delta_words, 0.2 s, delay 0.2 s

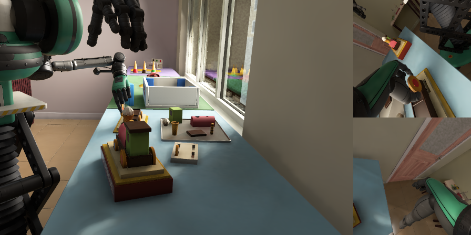R -101 4 460, 0 100 0, 78 0 -62, 96, tips 15 -12 123, 21 106 124, 4 106 125, -13 107 122, -28 104 102. L -221 287 1142, 22 97 -3, -5 4 100, 32, tips 15 -14 124, 15 -77 126, 6 -45 63, -10 -43 55, -22 -42 51. Base. Camera 1198, 1 27 96, 100 -5 0

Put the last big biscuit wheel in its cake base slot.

R right 0 L right 1 down 11 tipleft 1 close 15t501489499i501510499m500501501r500501500l500500500 B500500500
